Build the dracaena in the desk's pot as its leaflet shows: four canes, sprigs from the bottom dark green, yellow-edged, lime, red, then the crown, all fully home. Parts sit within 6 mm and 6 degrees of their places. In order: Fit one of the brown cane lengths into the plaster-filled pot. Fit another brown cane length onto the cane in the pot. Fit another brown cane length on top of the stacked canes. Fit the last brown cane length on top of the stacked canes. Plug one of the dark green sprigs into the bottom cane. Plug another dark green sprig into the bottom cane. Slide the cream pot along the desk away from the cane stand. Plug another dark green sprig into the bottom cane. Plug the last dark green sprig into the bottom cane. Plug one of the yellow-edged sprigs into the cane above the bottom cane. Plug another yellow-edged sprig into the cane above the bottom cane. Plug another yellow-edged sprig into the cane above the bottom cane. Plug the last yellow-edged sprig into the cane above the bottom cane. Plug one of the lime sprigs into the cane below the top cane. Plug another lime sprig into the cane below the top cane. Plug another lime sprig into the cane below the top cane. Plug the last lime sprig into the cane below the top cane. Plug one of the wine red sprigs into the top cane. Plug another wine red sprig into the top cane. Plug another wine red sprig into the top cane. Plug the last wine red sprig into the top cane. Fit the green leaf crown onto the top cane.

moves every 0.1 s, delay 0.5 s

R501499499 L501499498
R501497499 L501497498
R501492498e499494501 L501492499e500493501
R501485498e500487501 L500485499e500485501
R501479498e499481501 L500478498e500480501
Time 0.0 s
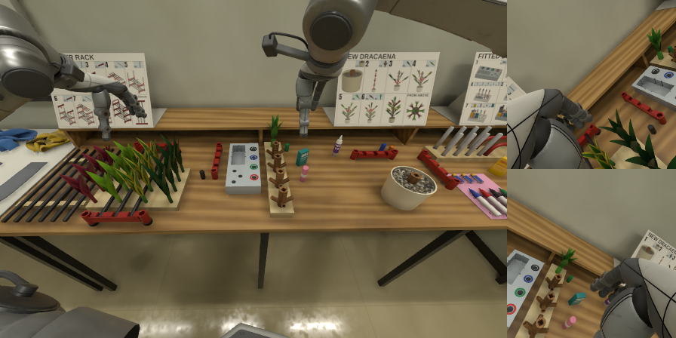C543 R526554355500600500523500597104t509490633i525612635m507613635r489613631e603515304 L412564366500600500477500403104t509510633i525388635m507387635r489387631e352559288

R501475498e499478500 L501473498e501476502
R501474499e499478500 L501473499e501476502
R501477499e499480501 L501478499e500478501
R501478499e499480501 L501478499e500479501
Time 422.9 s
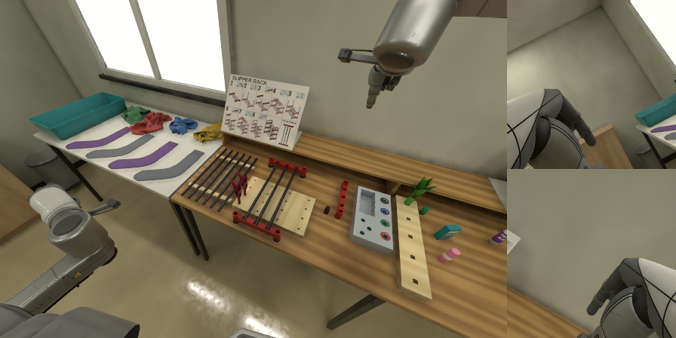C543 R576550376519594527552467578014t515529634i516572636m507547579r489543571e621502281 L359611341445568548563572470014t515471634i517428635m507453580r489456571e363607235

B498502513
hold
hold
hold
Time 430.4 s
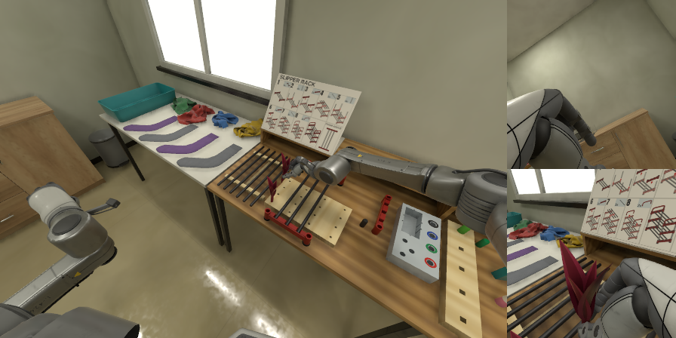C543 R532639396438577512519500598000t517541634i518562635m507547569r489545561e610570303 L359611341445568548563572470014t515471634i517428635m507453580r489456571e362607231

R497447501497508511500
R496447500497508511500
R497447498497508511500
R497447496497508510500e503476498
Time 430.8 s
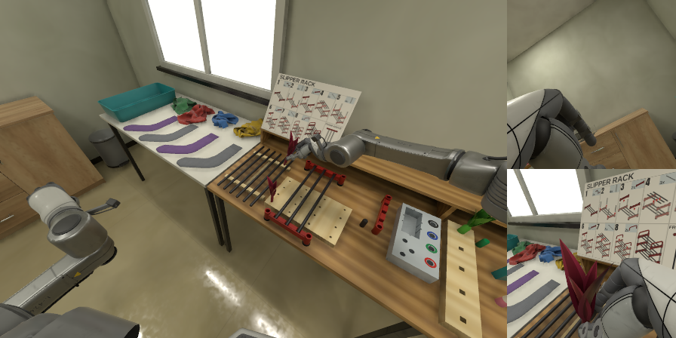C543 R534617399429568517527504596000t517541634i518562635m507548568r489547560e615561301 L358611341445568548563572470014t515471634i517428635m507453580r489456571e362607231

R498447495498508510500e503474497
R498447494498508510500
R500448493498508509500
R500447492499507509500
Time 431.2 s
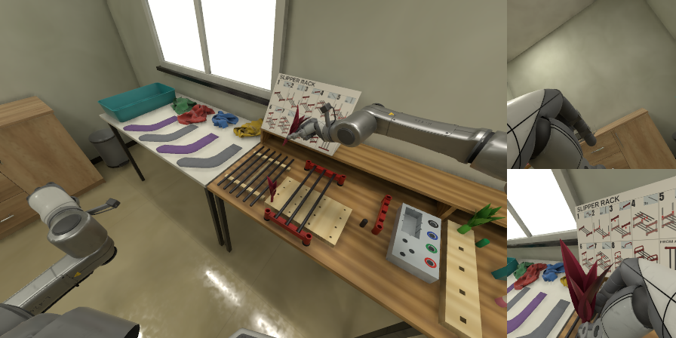C543 R532594400421556523537513592000t517541634i518562635m507548568r489547560e618552300 L358611341445568548563572470014t515471634i517428635m507453580r489456571e362607231

R500449491499507508500
R500452490499506508500
R500460490500505506500
R500469491500504505500
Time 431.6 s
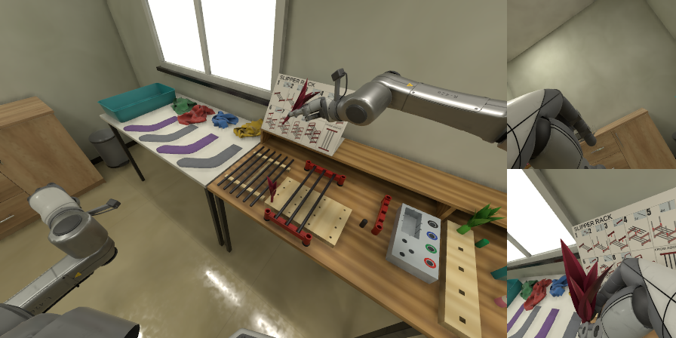C543 R531571399417545532545523586000t517541634i518562635m507548568r489547560e620541298 L358612341445568548563572470014t515471634i517428635m507453580r489456571e362607231

R501477493500503504500
R501484495500502502500
R501492496500501501500
hold
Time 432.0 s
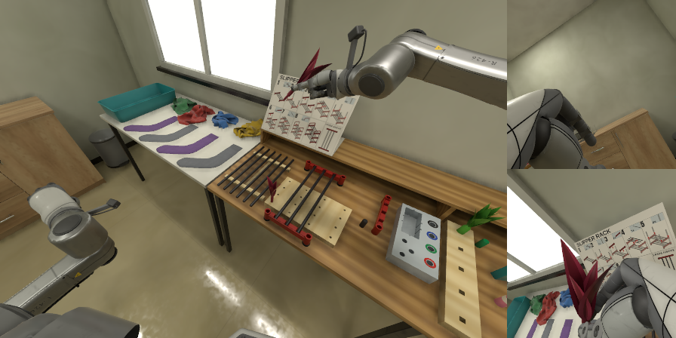C543 R530550396415536540551530581000t517541634i518562635m507548568r489547560e622532295 L358611341445568548563572470014t515471634i517428635m507453580r489456571e362607231

hold
hold
B500499498
B501498493
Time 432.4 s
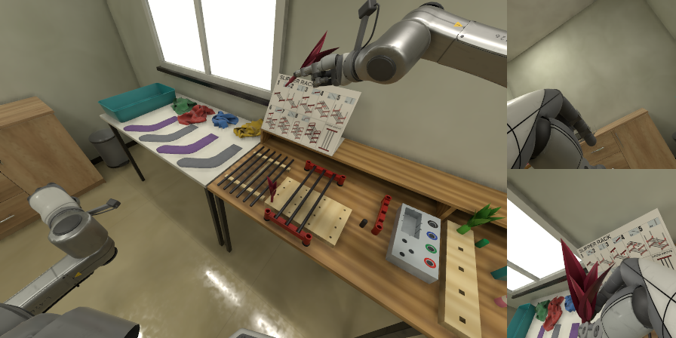C543 R530541394416532543553532579000t517541634i518562635m507548568r489547560e622528294 L358611341445568548563572470014t515471634i517428635m507453580r489456571e362607231

B501495485
B501492477
B502489469
B503486461
B503484453
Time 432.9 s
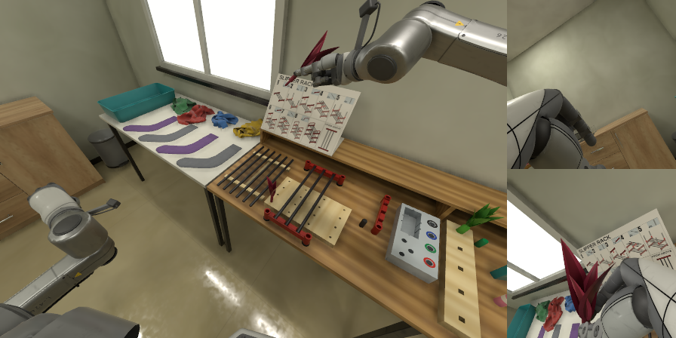C543 R530541394416532543553532579000t517541634i518562635m507548568r489547560e622528294 L359612341445568548563572470014t515471634i517428635m507453580r489456571e362607231

B503481447
B503479441
B503477435
B503476430
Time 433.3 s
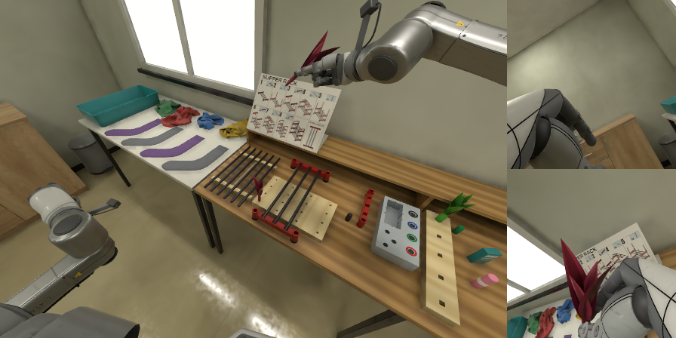C543 R531541394416532543553532579000t517541634i518562635m507548568r489547560e621528295 L359611341445568548563572470014t515471634i517428635m507453580r489456571e361607229

B504475426
B504473423
B504472419
B504471418
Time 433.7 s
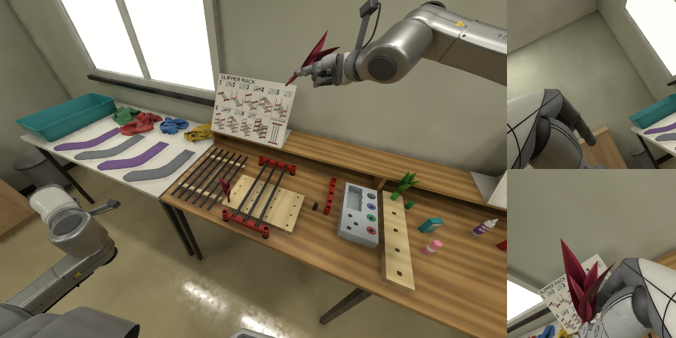C543 R530541394416532543552532579000t517541634i518562635m507548568r489547560e619528296 L359612341445568548563572470014t515471634i517428635m507453580r489456571e361607228

B504471417
B504471416
B504471416
B504471418
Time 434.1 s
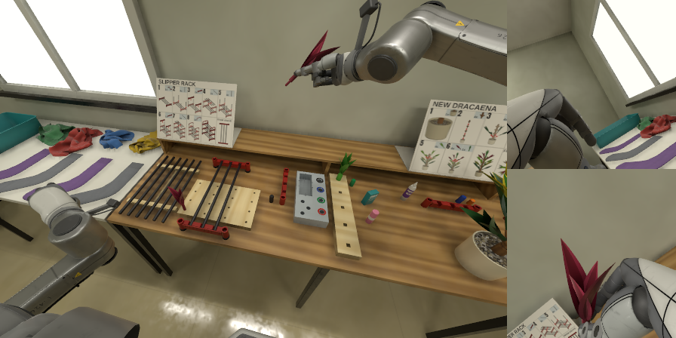C543 R530541394416532543552532579000t517541634i518562635m507548568r489547560e619528297 L359612341445568548563572470014t515471634i517428635m507453580r489456571e360607227

B504472420
B503474423
B503475426
B504476431
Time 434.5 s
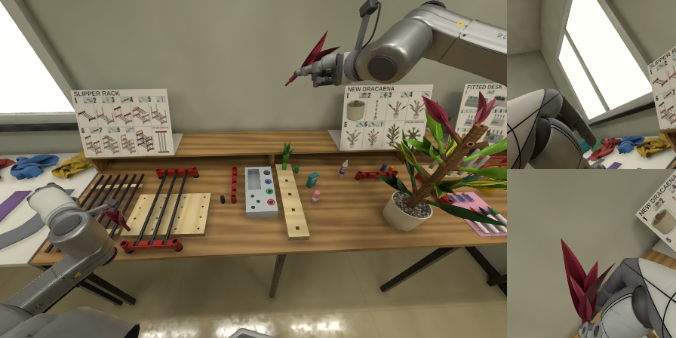C543 R530541394416532543552532579000t517541634i518562635m507548568r489547560e618528297 L358611341445568548563572470014t515471634i517428635m507453580r489456571e360607227

B504477436
B503479442
B503482448
B503485455
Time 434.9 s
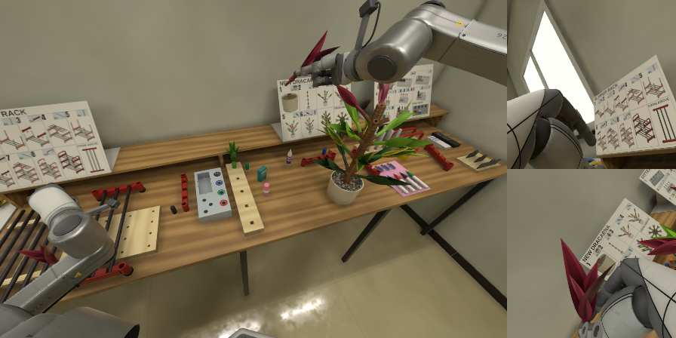C543 R530541394416532543552532579000t517541634i518562635m507548568r489547560e618528297 L358611340445568548563572470014t515471634i517428635m507453580r489456571e360607227

B502487462
R498499499 B501489470
B501492477
B501495485
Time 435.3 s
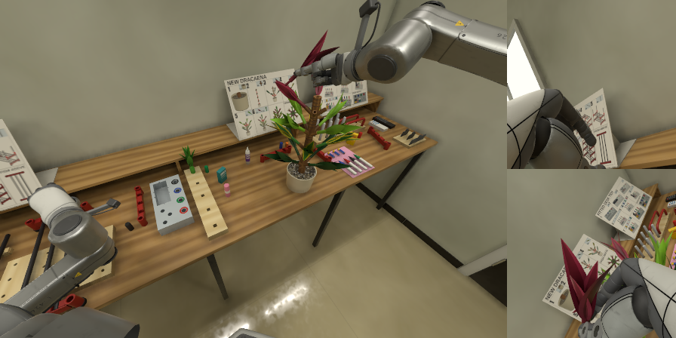C543 R530541394415532543552532579000t517541634i518562635m507548568r489547560e619528296 L358611341445568548563572470014t515471634i517428635m507453580r489456571e360607228

hold
hold
hold
hold
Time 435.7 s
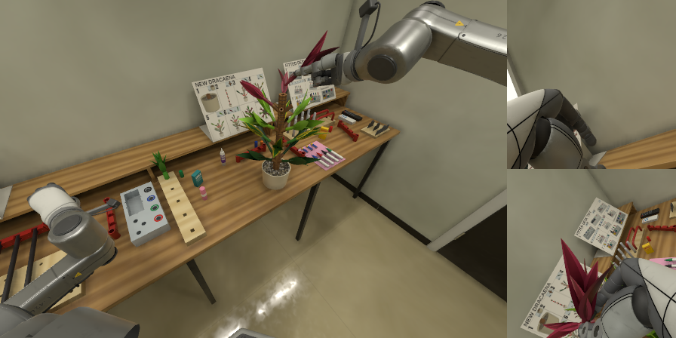C543 R530541394415532543552532579000t517541634i518562635m507548568r489547560e621528295 L358611341445568548563572470014t515471634i517428635m507453580r489456571e361607230

hold
hold
R502502503
R501506507500500501500
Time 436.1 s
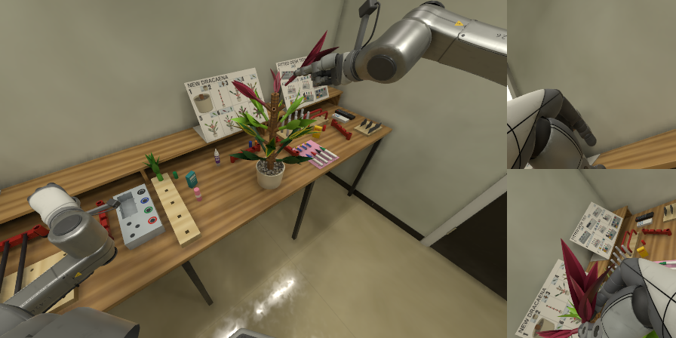C543 R530541394416532543552532579000t517541634i518562635m507548568r489547560e622528294 L358611341445568548563572470014t515471634i517428635m507453580r489456571e362607231

R501511513
R503516519499500502500
R506522524499499503500
R511528526499500504500
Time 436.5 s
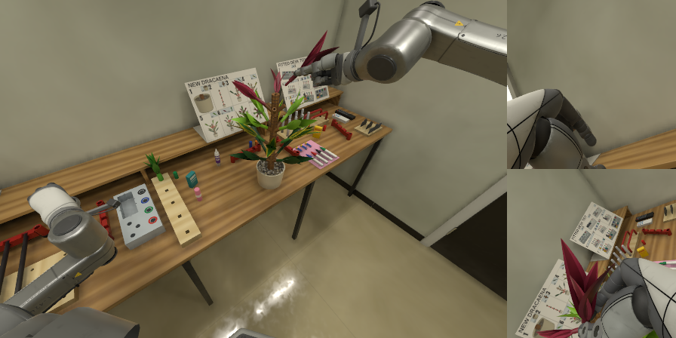C543 R530541394416532543552532579000t517541634i518562635m507548568r489547560e622528294 L358611341445568548563572470014t515471634i517428635m507453580r489456571e362607231

R515531525499501505500
R517530521500501504500
R516527516500501504500
R512521512500501504500
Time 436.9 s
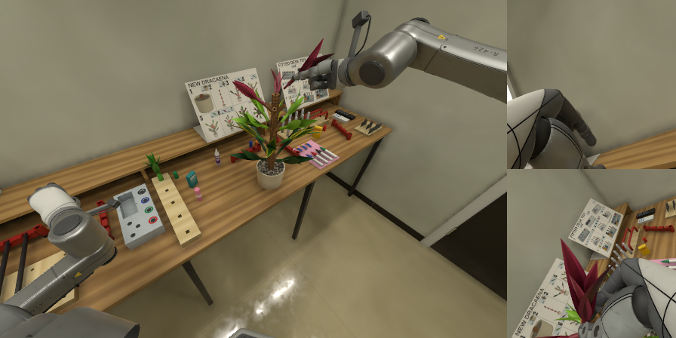C543 R531547401415530542551534579000t517541634i518562635m507548568r489547560e620532297 L359611341445568548563572470014t515471634i517428635m507453580r489456571e362607231

R507514508501501503500
R502508504501500502500
R500503501500500502500
hold
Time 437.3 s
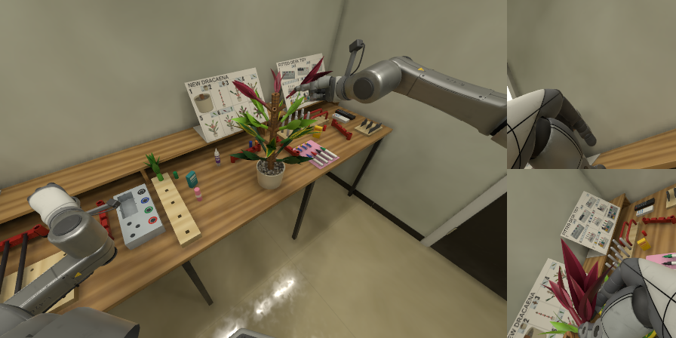C543 R537560412413526542549538578000t517541634i518562635m507548568r489547560e618543300 L358611341445568548563572470014t515471634i517428635m507453580r489456571e362607231

hold
hold
R501499498
hold
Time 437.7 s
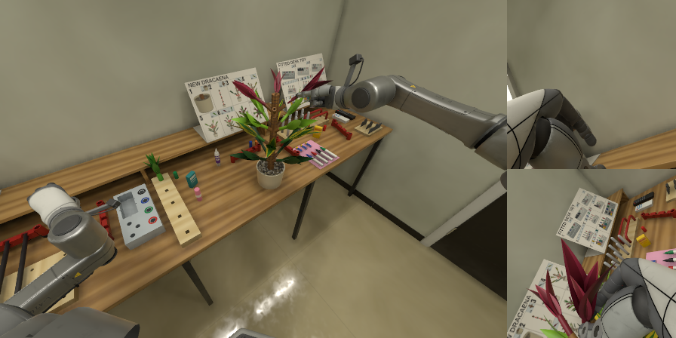C543 R539566415412522542548540578000t517541634i518562635m507548568r489547560e617550301 L358611341445568548563572470014t515471634i517428635m507453580r489456571e362607231

R499501498
R497502498500500499500
R496503498
R496502498
R496503499t503509497
R495503499
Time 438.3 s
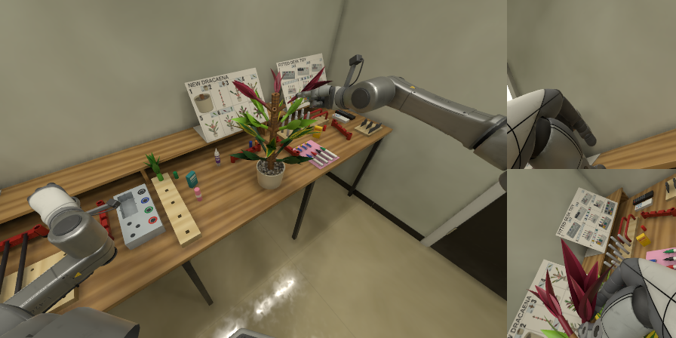C543 R539566416412522543548540578000t517541634i518562635m507548568r489547560e617551301 L358611341445568548563572470014t515471634i517428635m507453580r489456571e362607231

R495504499
R494505499
R494505499
R495504499
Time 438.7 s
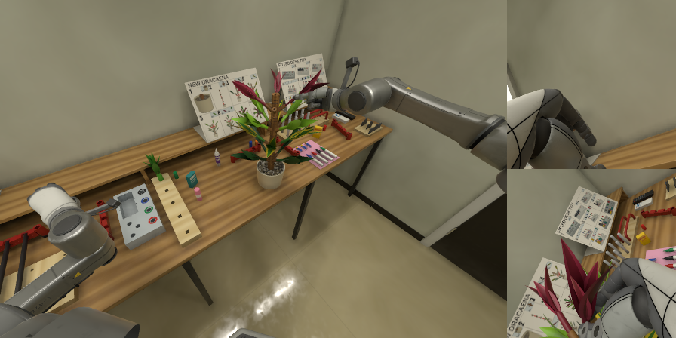C543 R537568416412523543548540578000t517541634i518562635m507548568r489547560e616551302 L358611341445568548563572470014t515471634i517428635m507453580r489456571e362607231

R497502499
hold
hold
R501499498
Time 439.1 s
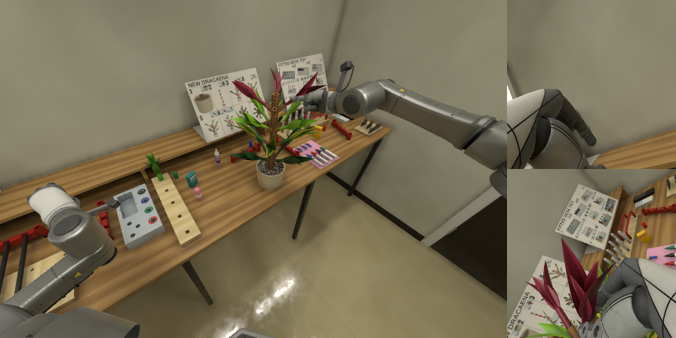C543 R534570416412522543548540578000t517541634i518562635m507548568r489547560e615551303 L358611341445568548563572470014t515471634i517428635m507453580r489456571e362607231

hold
hold
hold
hold
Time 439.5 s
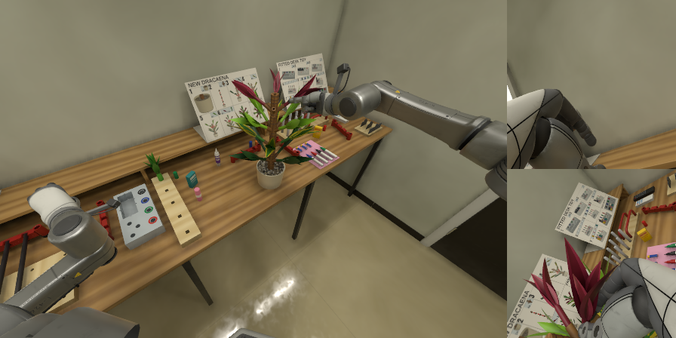C543 R533571416412522543548540578000t517541634i518562635m507548568r489547560e614552304 L358611341445568548563572470014t515471634i517428635m507453580r489456571e362607231

hold
hold
Rt503509497
Rt503509497
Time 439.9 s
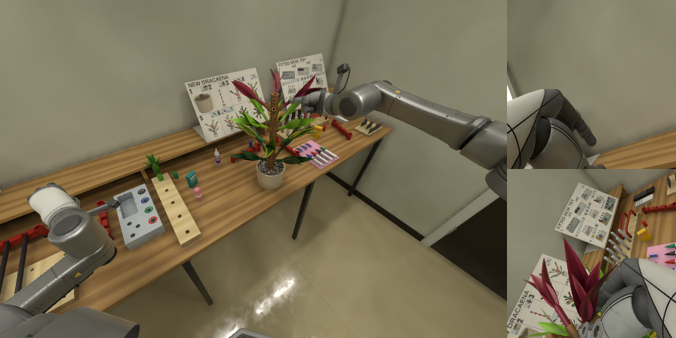C543 R533571416412523543548540578000t517541634i518562635m507548568r489547560e614552304 L358611341445568548563572470014t515471634i517428635m507453580r489456571e362607231

Rt503509497
Rt503509497
Rt503509497
Rt503509497
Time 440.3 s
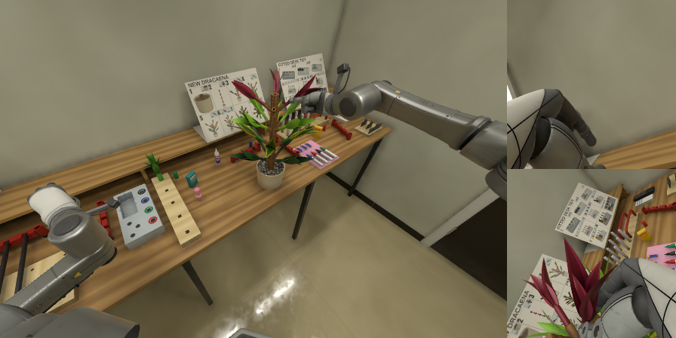C543 R533571416412523543548540578000t517541634i518562635m507548568r489547560e614552304 L358611341445568548563572470014t515471634i517428635m507453580r489456571e362607231

Rt503509497
Rt503509497
Rt503509497
Rt503509497
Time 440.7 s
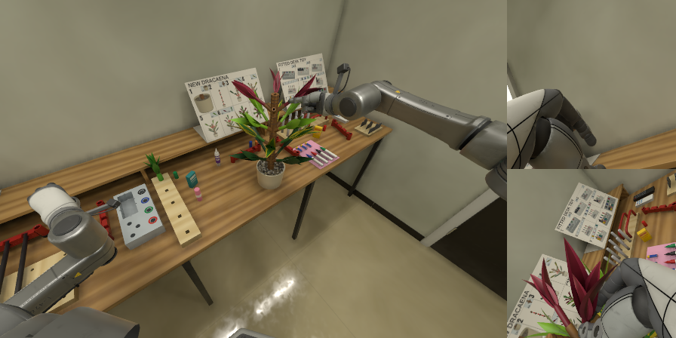C543 R533571416412523543548540578000t517541634i518562635m507548568r489547560e614552304 L358611341445568548563572470014t515471634i517428635m507453580r489456571e362607231

Rt503509497
Rt503509497
Rt503509497
Rt503509497
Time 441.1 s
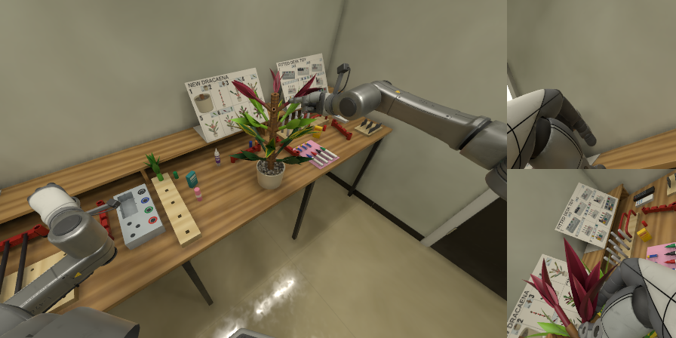C543 R533571416412523543548540578000t517541634i518562635m507548568r489547560e614552304 L358611341445568548563572470014t515471634i517428635m507453580r489456571e362607231

Rt503509497
Rt503509497
Rt503509497
Rt503509497
Rt503509497
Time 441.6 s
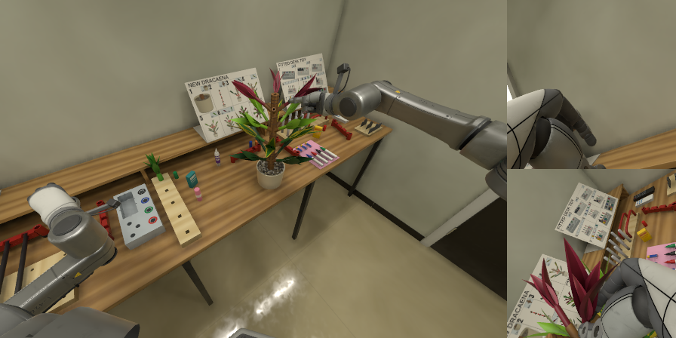C543 R533571416412523543548540578000t517541634i518562635m507548568r489547560e614552304 L358611341445568548563572470014t515471634i517428635m507453580r489456571e362607231

Rt503508497i501491497
Rt501504499i500496499
Rt500499500i500501500
hold
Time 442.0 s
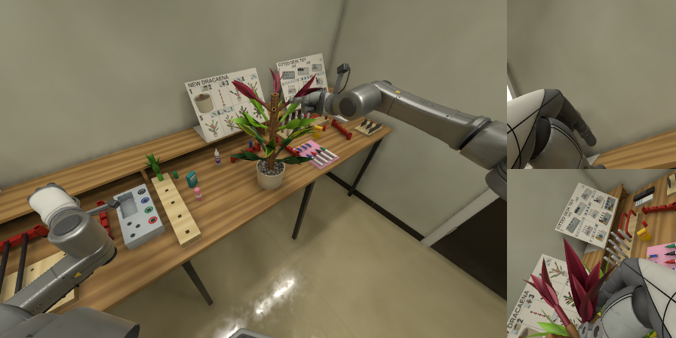C543 R533571416412523543548540578000t517541634i518562635m507548568r489547560e614552304 L358611341445568548563572470014t515471634i517428635m507453580r489456571e362607231

Ri500501500
Rt500499500
Rt500498500i500502500
Rt499493500i500506500m500500502r500499502
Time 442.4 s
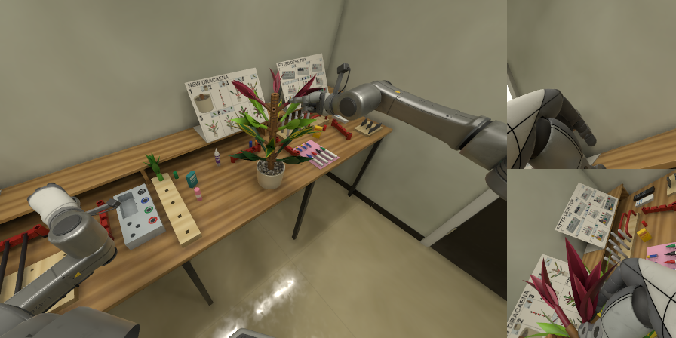C543 R533571416412523543548540578000t517541634i517563635m507548568r489547560e614552304 L358611341445568548563572470014t515471634i517428635m507453580r489456571e362607231

Rt498491500i499508500m500497504r500498505
Rm500499507r500497507
Ri499502500m500500504r500498507
Rm500500503r500499505
R501499498m499500502r500500503
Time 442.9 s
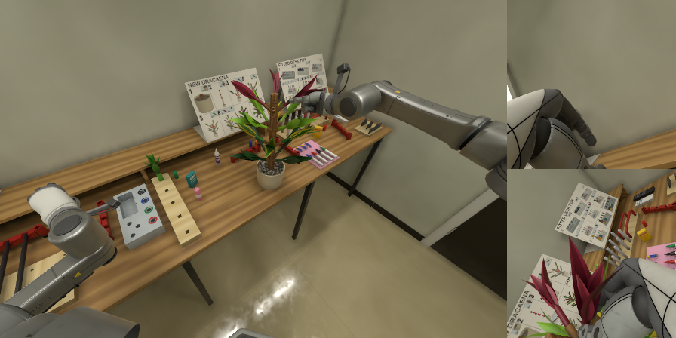C543 R533571416412523543548540578002t517539634i517565635m507548568r489547560e614552304 L358611341445568548563572470014t515471634i517428635m507453580r489456571e362607231

R504500496m499500502r500500502
R508501493m500500502
R511502490m500500502
R513502489m500500502
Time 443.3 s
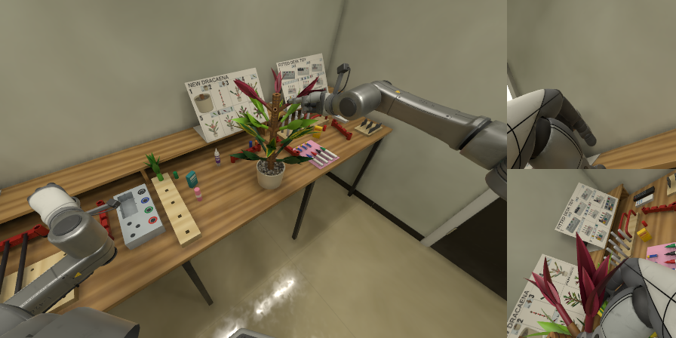C543 R533571416412523543548540578013t515530634i516572635m507547574r489544568e614552304 L358611341445568548563572470014t515471634i517428635m507453580r489456571e362607231

R514502489m500500502
R515501490500500499500m500500502
R517499490499500498500m500501502
R522496489497500496500
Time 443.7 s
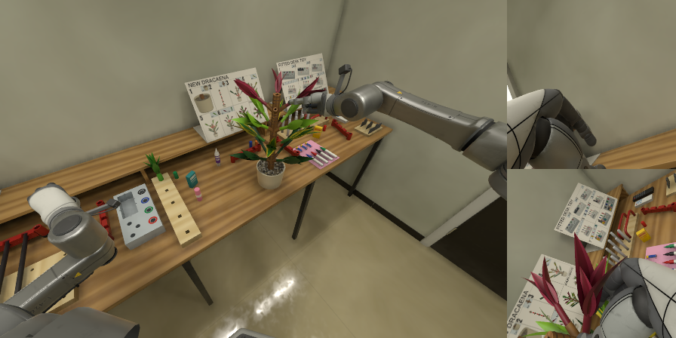C543 R534571415412523543548540578014t515530634i516572635m507546576r489543571e615552302 L359612341445568548563572470014t515471634i517428635m507453580r489456571e362607231

R527491483497500494500m500501502
R531484475498500493500
R524476467501499493500e522477475
R512470462503497493500e520475474
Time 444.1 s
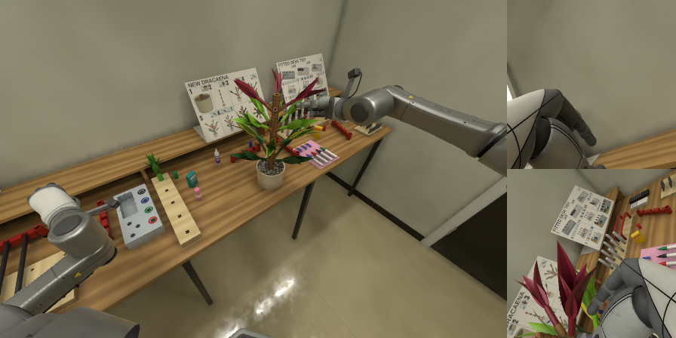C543 R540573411413523543549540578013t515530634i516572635m507546578r489543571e620552298 L358611341445568548563572470014t515471634i517428635m507453580r489456571e362607231

R492468465505496493500e511475483
R474468472507494493500
R463471482507493493500
R459476491506494493500
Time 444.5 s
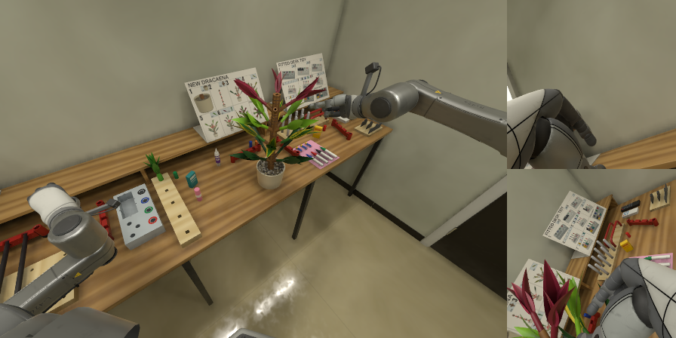C543 R551570404415532542552539576014t515530634i516572635m507547580r489543571e628547291 L358611341445568548563572470014t515471634i517428635m507453580r489456571e362607231

R463480496505495493500
R470482498504496494500
R480486498503497496500
R487490498502498497500
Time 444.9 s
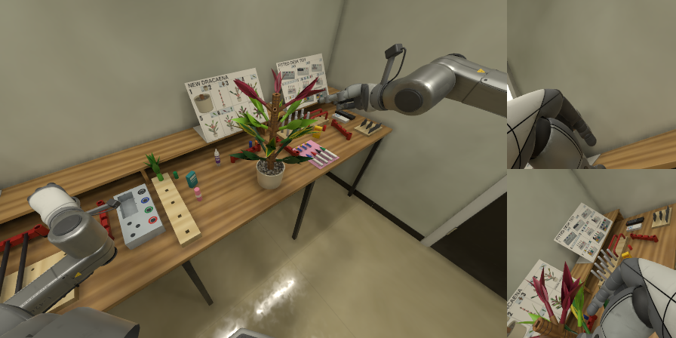C543 R549557391417537541552527581014t515530634i516572635m507547580r489543571e633536283 L358611341445568548563572470014t515471634i517428635m507453580r489456571e361607232

R494494498
R498497498501499500500
hold
hold
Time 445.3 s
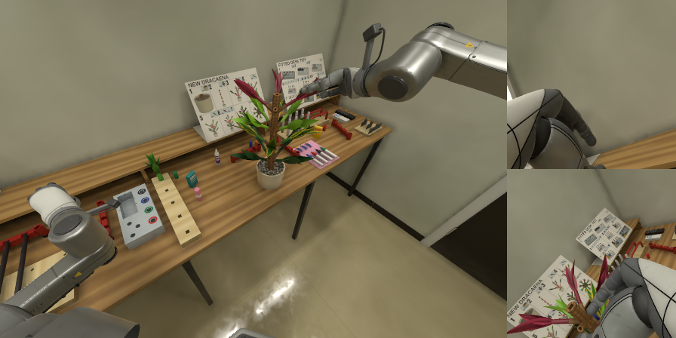C543 R534549388418543537548516586014t515530634i516572635m507547580r489543571e627531289 L359611341445568548563572470014t515471634i517428635m507453580r489456571e362607231

B500500501
B500501505
B499503512
B499505521
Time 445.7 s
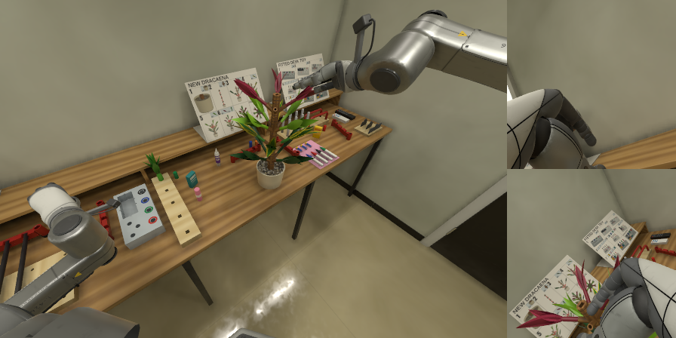C543 R530546388418544537546513588014t515530634i516572635m507547580r489543571e625529291 L359611341445568548563572470014t515471634i517428635m507453580r489456571e362607231

B499506529
B498508537
B497510544
B497511551
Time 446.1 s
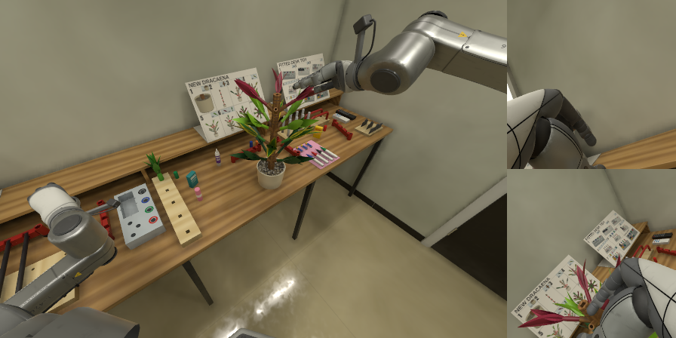C543 R530546388418544536546513588014t515530634i516572635m507547580r489543571e625529291 L358611341445568548563572470014t515471634i517428635m507453580r489456571e362607231

B497512557
B496514563
B496515568
B496516572
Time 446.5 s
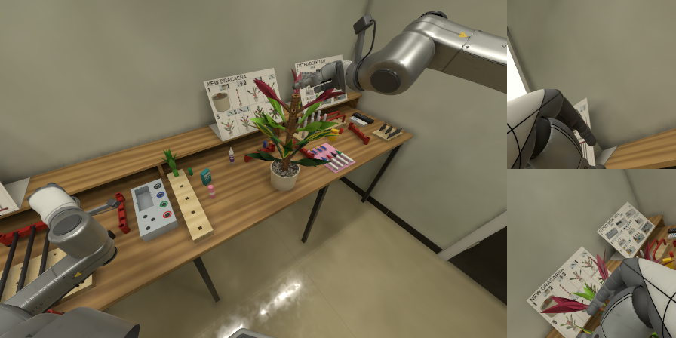C543 R530546388418544536546513588014t515530634i516572635m507547580r489543571e624529291 L358611341445568548563572470014t515471634i517428635m507453580r489456571e361607231

B495516576
B495517579
B495518582
B495518584
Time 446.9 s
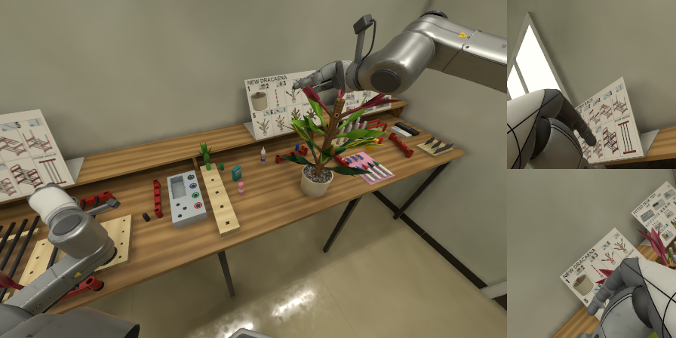C543 R530546388418544536546513588014t515530634i516572635m507547580r489543571e624529291 L358611341445568548563572470014t515471634i517428635m507453580r489456571e361607231

B494518584
B494518584
B495518583
B495517581
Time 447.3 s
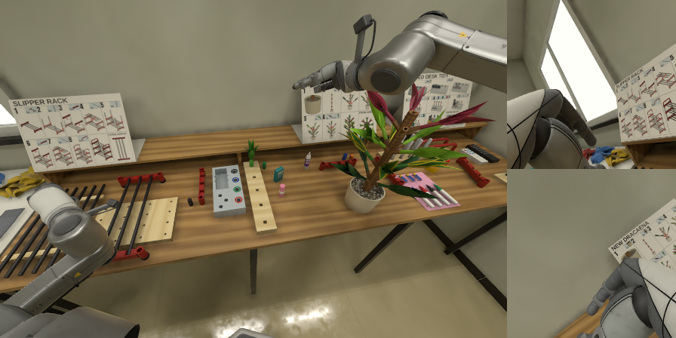C543 R530546388418544536546513588014t515530634i516572635m507547580r489543571e625529291 L358611341445568548563572470014t515471634i517428635m507453580r489456571e362607231

B495517578
B495516575
B496516571
B496515567
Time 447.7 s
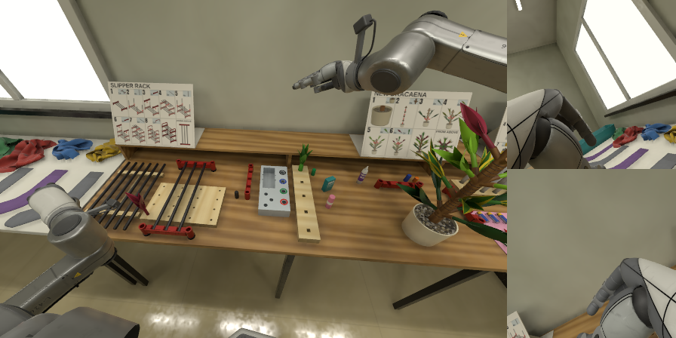C543 R530546388418544536546513588014t515530634i516572635m507547580r489543571e625529291 L358611341445568548563572470014t515471634i517428635m507453580r489456571e362607231

B496513561
B497511555
B498510548
B498509542
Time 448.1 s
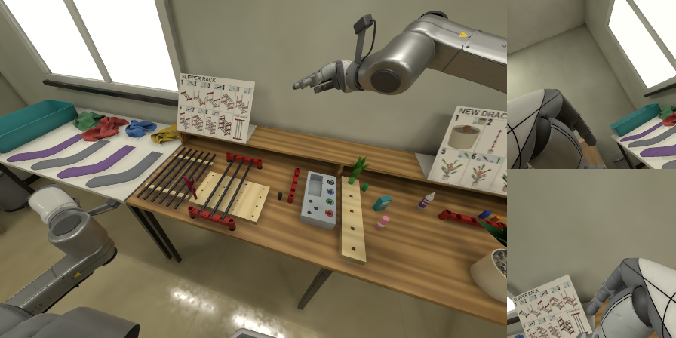C543 R530546388418544536546513588014t515530634i516572635m507547580r489543571e625529291 L359611341445568548563572470014t515471634i517428635m507453580r489456571e362607231

B498508534
B498506526
B499504518
B500502510
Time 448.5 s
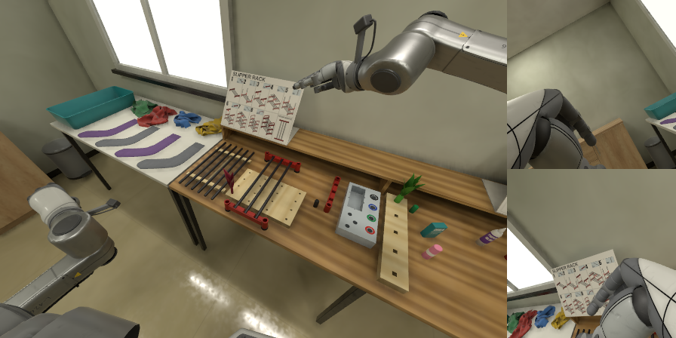C543 R530546388418544536546513588014t515530634i516572635m507547580r489543571e625529291 L359612341445568548563572470014t515471634i517428635m507453580r489456571e362607231

hold
hold
hold
hold
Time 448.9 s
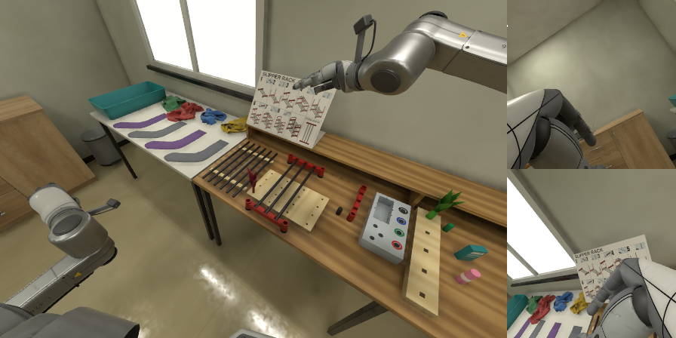C543 R530546388418544536546513588014t515530634i516572635m507547580r489543571e625529291 L359612341445568548563572470014t515471634i517428635m507453580r489456571e362607231

hold
hold
hold
R501505499500499499500
